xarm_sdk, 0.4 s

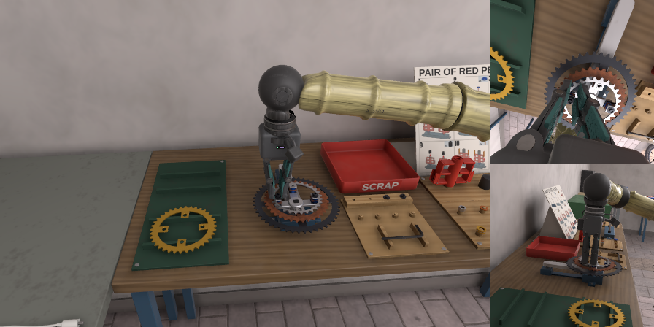R 700 12 96, 0 0 -100, -20 -98 0, 15. Camera 119 229 558, 81 -20 -55, -25 -97 -2
arm.set_servo_cartesian([699.9, 11.9, 95.8, -179.8, -0.1, -11.7])
arm.set_gripper_position(112)

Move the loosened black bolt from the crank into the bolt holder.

arm.set_servo_cartesian([692.2, 1.7, 96.1, -179.8, -0.2, -59.9])
